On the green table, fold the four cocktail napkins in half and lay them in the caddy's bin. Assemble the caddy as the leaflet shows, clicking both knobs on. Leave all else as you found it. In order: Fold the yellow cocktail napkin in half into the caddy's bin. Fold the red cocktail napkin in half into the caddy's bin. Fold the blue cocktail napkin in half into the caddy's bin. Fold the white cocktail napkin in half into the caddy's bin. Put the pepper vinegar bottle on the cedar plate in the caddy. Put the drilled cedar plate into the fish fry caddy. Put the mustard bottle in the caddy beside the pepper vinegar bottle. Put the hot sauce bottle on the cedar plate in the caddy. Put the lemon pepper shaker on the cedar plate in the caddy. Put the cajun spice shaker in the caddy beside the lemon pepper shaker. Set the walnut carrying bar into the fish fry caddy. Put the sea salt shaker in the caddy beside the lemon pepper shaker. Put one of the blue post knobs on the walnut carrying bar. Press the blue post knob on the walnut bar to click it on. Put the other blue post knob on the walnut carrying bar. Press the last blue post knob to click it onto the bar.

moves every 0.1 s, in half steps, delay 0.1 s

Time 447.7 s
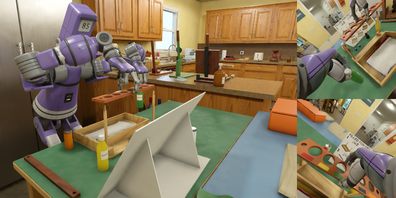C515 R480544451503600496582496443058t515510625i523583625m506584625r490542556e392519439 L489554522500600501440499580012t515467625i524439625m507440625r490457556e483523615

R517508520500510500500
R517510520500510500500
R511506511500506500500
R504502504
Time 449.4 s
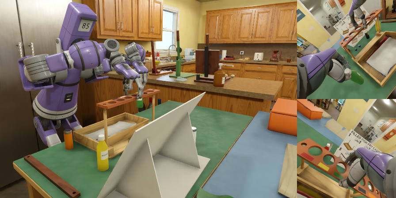C515 R484551455502600496578496438058t515510625i523583625m506584625r490542556e396520441 L489553522500600501440500580012t515467625i524439626m507440625r490457556e483522615

R500512500
R500510500
R500512500
R500512500
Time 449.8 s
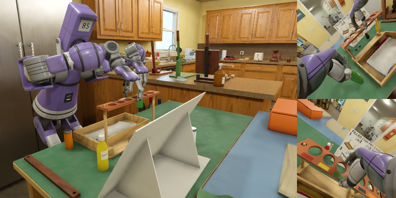C515 R484554455502600496578496438058t515510625i523583625m506584625r490542556e396522440 L489554522500600501440499580012t515467625i524439626m507440625r490457556e483523615

R500512500
R500510500
R500512500
R500510500
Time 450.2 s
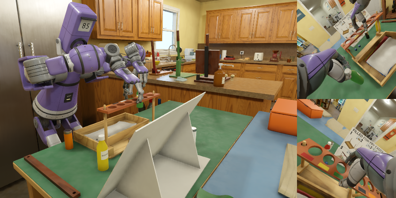C515 R484556455502600496578496438058t515510625i523583625m506584625r490542556e396523440 L489554522500600501440499580012t515467625i524439626m507440625r490457556e483523615

R500508500
hold
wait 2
R497500500
R497506500
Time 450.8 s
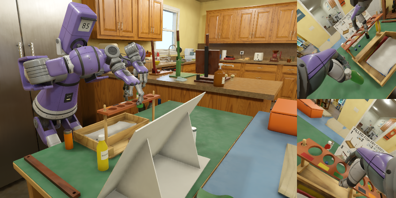C515 R484557455502600496578496438058t515510625i523583625m506584625r490542556e395524440 L489554522500600501440499580012t515467625i524439626m507440625r490457556e483523615

R499510499
R500512500
R500512500
R500512500
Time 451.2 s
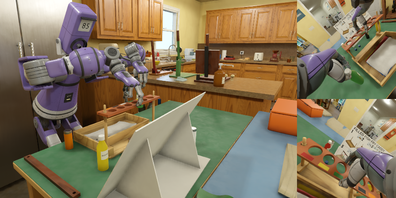C515 R484559455502600496578496438058t515511625i523583625m506584625r490542556e395525440 L489554522500600501440499580012t515467625i524439626m507440625r490457556e483523615

R500512500
R500512500
R500512500
R500510500
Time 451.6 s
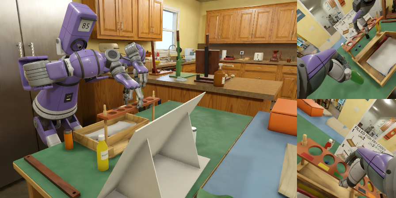C515 R484562455502600496578496438058t515511625i523583625m506584625r490542556e395527439 L489554522500600501440499580012t515467625i524439626m507440625r490457556e483523615

R500510500
R500512500
R500512500
R499512501 Lt505478492i497513495
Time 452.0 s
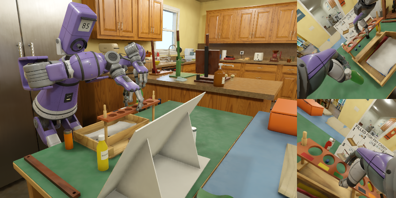C515 R484564455502600496578496438058t515511625i523583625m506584625r490542556e395528439 L489554522500600501440499580012t515467625i524439626m507440625r490457556e483523615

R499512501
R500512500
R500512500
R500512500
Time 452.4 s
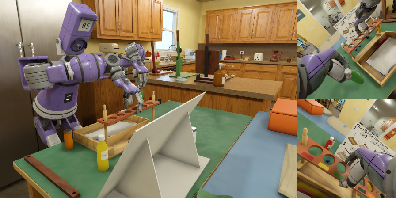C515 R484567455502600496578496438058t515511625i523583625m506584625r490542556e395529439 L489554522500600501440499580012t516467625i524439626m507440625r490457556e483523615

R500510500
R500510500
R500512500 Lt502477492
R500512500
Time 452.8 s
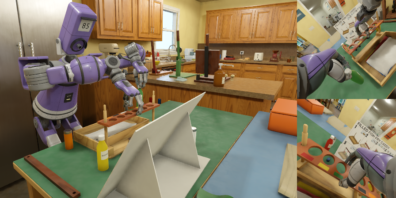C515 R484569455502600496578496438058t515511625i523583625m506584625r490542556e395531439 L489554522500600501440499580012t516467625i524439626m507440625r490457556e483523615

R500512500
R500510500
R500512500e500498500
R500512500
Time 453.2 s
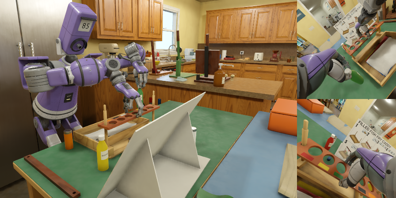C515 R484572455502600496578496438058t515511625i523583625m506584625r490542556e395532439 L489554522500600501440499580012t516467625i524439626m507440625r490457556e483523615

R499510499
R497510500
R499512501
R500512500
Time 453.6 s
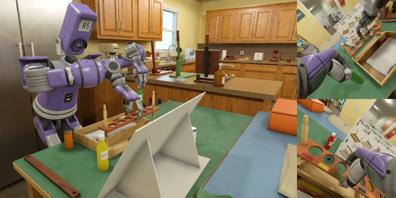C515 R483574455502600496578496438058t515511625i523583625m506584625r490542556e395533438 L489554522500600501440499580012t516467625i524439626m507440625r490457556e483523615

R500512500
R500512500
R500512500
R500512500
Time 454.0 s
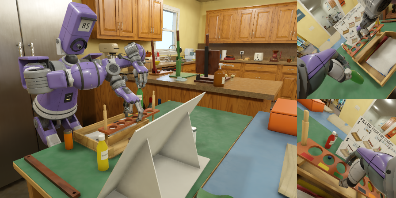C515 R484577455502600496578496438058t515511625i523583625m506584625r490542556e395534438 L489554522500600501440499580012t516467625i524439626m507440625r490457556e483523615

R500512500
R500512500
R500510500
R499512501
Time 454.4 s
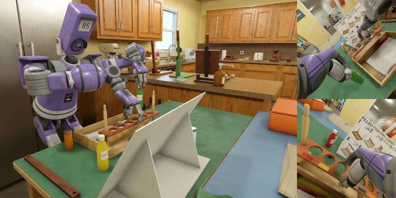C515 R484579455502600496578496438058t515511625i523583625m506584625r490542556e395535438 L489554522500600501440499580012t516467625i524439626m507440625r490457556e483523615

R499512501
R500512500 Lt501478491
R500510500
R500512500
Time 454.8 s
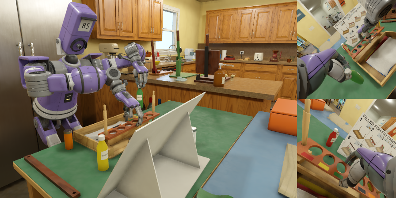C515 R484582455502600496578496438058t515511625i523583625m506584625r490542556e395537438 L489554522500600501440499580012t515466625i524439626m507440625r490457556e483523615

R500512500
R500512500t501534493r500501500
R500510500
R500510500
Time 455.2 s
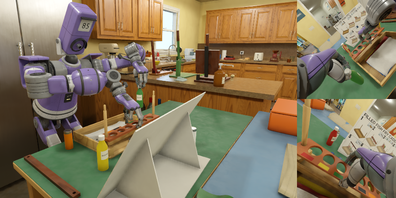C515 R484584455502600496578496438058t515511625i523583625m506584625r490543556e394538438 L489554522500600501440499580012t515467624i524439625m507440625r490457556e483523615

R500512500
R499512501
R500512500
R500512500
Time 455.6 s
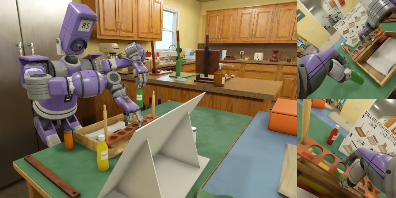C515 R484587455502600496578496438058t515511625i523584625m506584625r490543556e394540438 L489554522500600501440499580012t515467624i524439625m507440625r490457556e483523615

R500512500
R500510500
R500510500
R499510501e500498500
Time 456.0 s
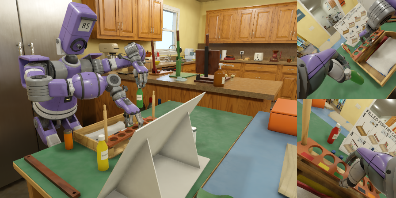C515 R484589455502600496578496438058t514511625i523583625m506584625r490543556e394541439 L489554522500600501440499580012t515467624i524439625m507440625r490457556e483523615

R499510501
R500500500
hold
hold
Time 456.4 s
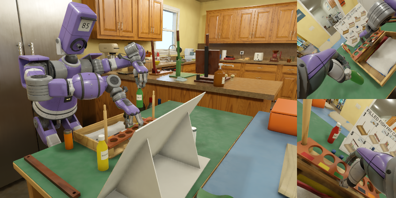C515 R484589455502600497578496438058t514511625i523584625m506584625r490543556e395540439 L489554522500600501440499580012t515467624i524439625m507440625r490457556e483523615

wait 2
Lt503478492
Rt501521497i500490500m500490498
R500502500t500504500i500498500m500498500
Rt500499500i500501500m500501500
